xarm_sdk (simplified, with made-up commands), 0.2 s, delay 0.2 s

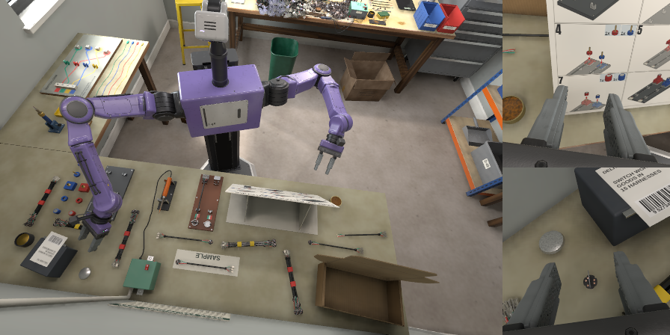R 501 -621 72, 47 -62 -63, -80 -60 0, 58. L 422 371 179, 65 -46 -60, -58 -82 -1, 40. Base. Camera 804 -83 1057, -45 15 -88, 22 97 6
right.set_servo_cartesian([500.8, -621.4, 71.8, -179.7, -51.1, -53.6])
right.set_gripper_position(521)
left.set_servo_cartesian([422.2, 370.8, 179.4, -179.5, -52.9, -35.5])
left.set_gripper_position(362)
base.move(0.0, 0.0, 0.0)

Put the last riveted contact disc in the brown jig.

right.set_servo_cartesian([507.7, -627.3, 49.8, -179.8, -51.0, -53.5])
right.set_gripper_position(178)
left.set_servo_cartesian([422.3, 371.0, 179.2, -179.6, -52.9, -35.5])
base.move(-0.2, 0.0, 0.0)
